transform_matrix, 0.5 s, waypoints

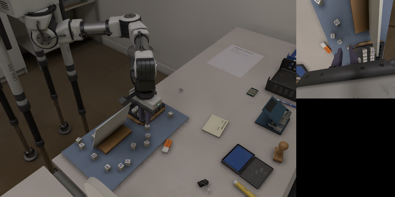R 780 -26 848, 0 0 -100, -100 8 0, 21. Camera 1153 -535 1494, -44 62 -65, 81 58 1
matrix: -0.084 -0.996 -0.003 0.780 -0.997 0.084 0.002 -0.026 -0.002 0.003 -1.000 0.848; gripper: 0.021

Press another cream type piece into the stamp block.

matrix: -0.066 -0.998 0.001 0.808 -0.998 0.066 -0.009 -0.197 0.009 -0.002 -1.000 0.816
